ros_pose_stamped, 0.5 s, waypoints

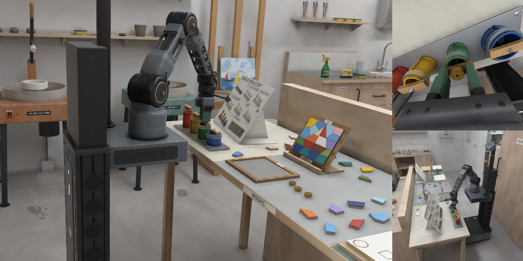R 434 272 958, 0 0 -100, -19 -98 0, 34. Base. Camera -443 -1441 1426, 42 87 -27, 90 -42 5
pose: {position: {x: 0.4339, y: 0.2723, z: 0.9585}, orientation: {x: -0.995, y: 0.098, z: -0.002, w: 0.001}}
gripper: {position: 0.0341}
base: {forward: 0.0000, left: 0.0000, turn_left: 0.000}

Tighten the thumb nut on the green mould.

pose: {position: {x: 0.4340, y: 0.2720, z: 0.9583}, orientation: {x: -0.904, y: -0.427, z: -0.003, w: -0.001}}
base: {forward: -0.0001, left: 0.0000, turn_left: 0.000}
